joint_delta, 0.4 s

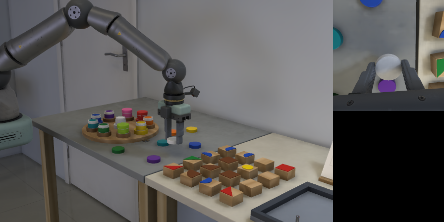R joints 48 52 -9 73 8 55 -58, 426 -509 63, 0 0 -100, 0 -100 0, 43. Torso joints 526. Camera -478 -1511 522, 63 73 -26, 75 -66 0

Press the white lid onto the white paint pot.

R433394482633504476537489
